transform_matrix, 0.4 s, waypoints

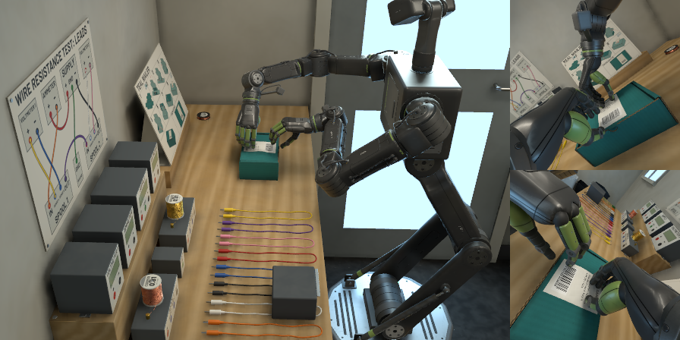R 541 -142 89, 0 -1 -100, 12 99 -1, 22, tips 15 29 124, 21 65 126, 4 66 126, -13 64 122, -27 67 109. L 448 -119 105, 55 0 -84, -84 4 -55, 25, tips 15 -26 125, 21 -67 126, 4 -67 126, -12 -68 121, -27 -70 109. Base. Camera 485 1606 1051, 2 -85 -53, -100 -3 0
right matrix: -0.993 0.121 0.003 0.541 0.121 0.993 -0.007 -0.142 -0.004 -0.006 -1.000 0.089; gripper: 0.022; thumb: 0.015 0.029 0.124; index: 0.021 0.065 0.126; middle: 0.004 0.066 0.126; ring: -0.013 0.064 0.122; little: -0.027 0.067 0.109
left matrix: -0.033 -0.836 0.548 0.448 -0.999 0.037 -0.004 -0.119 -0.017 -0.548 -0.836 0.105; gripper: 0.025; thumb: 0.015 -0.026 0.125; index: 0.021 -0.067 0.126; middle: 0.004 -0.067 0.126; ring: -0.012 -0.068 0.121; little: -0.027 -0.070 0.109
base: 0.000 0.000 0.000

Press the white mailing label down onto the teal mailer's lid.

right matrix: -0.978 0.208 0.001 0.543 0.208 0.978 0.003 -0.146 -0.001 0.003 -1.000 0.099; gripper: 0.006; thumb: 0.015 0.035 0.124; index: 0.021 0.054 0.126; middle: 0.004 0.057 0.126; ring: -0.013 0.055 0.122; little: -0.027 0.060 0.109
left matrix: -0.046 -0.884 0.466 0.448 -0.999 0.048 -0.006 -0.049 -0.017 -0.466 -0.885 0.087; thumb: 0.015 -0.027 0.125; ring: -0.012 -0.067 0.121
base: 0.000 0.000 -0.001
